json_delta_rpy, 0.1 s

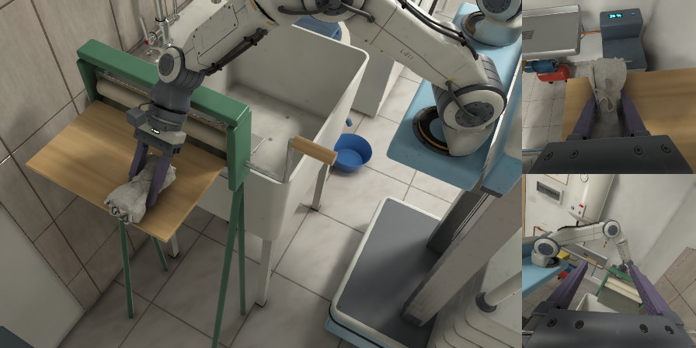R 596 -65 792, -16 98 -7, 93 17 32, 80. L 730 569 465, 1 67 -75, 100 0 1, 36. Camera 326 888 1185, 26 -53 -81, -87 -49 3

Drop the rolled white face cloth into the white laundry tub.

{"left": {"position": {"x": 0.4, "y": -0.7, "z": 8.2}, "grip": 0.33}}
